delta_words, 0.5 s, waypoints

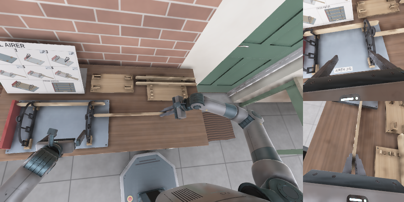R 227 851 256, -51 86 -4, -9 0 100, 11. L -278 794 108, -4 87 50, 100 0 8, 128. Base. Camera 1755, 17 92 37, 98 -18 0

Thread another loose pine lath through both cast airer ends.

R left 8 down 2 away 2 tipaway 0 close 11 L right 1 up 1 tipaway 0 B500500500
